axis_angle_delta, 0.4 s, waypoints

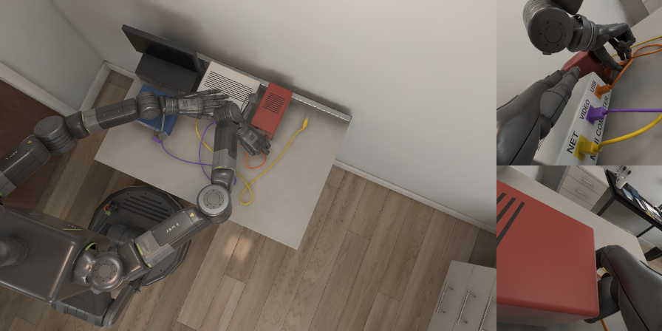R 549 -461 19, 5 -8 -100, -35 -93 6, 31, tips 15 24 124, 24 70 126, 6 70 126, -10 40 66, -22 39 59. L 583 -249 68, 26 -34 -91, -38 83 -42, 29, tips 55 -104 75, 26 -143 97, 4 -153 102, -18 -145 97, -40 -123 85. Base. Camera 271 -523 1363, 14 5 -99, 35 -94 0

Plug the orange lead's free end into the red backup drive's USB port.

right position: 0.4 -0.6 -0.5; rotation: 0.64 -0.75 -0.18 3.9; gripper: 3.1; thumb: 0.0 0.0 0.0; index: 0.0 0.1 0.0; middle: 0.0 0.1 0.0; ring: 0.0 0.0 0.0; little: 0.0 0.0 0.0
left position: 0.0 0.0 0.0; gripper: 3.0; thumb: 0.0 0.0 0.0; index: 0.0 0.0 0.0; middle: 0.0 -0.1 0.0; ring: 0.0 0.0 0.0
base: 0.0 0.0 0.1
